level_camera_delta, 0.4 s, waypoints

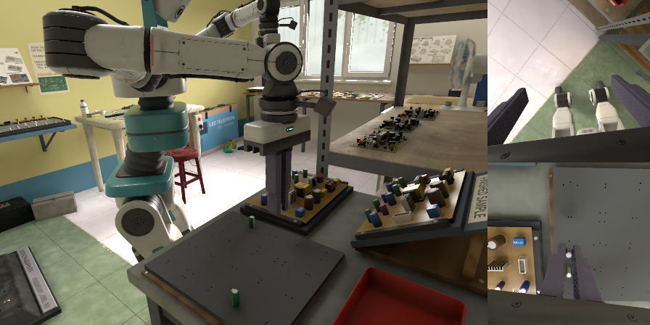R 56 270 508, 0 100 0, -73 -1 -69, 11. L 90 98 1109, 0 100 0, 16 0 -99, 128. Base. Camera 1217, -1 34 94, 100 4 0

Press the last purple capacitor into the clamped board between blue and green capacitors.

R520501609501411500490 L500500500 B500500500
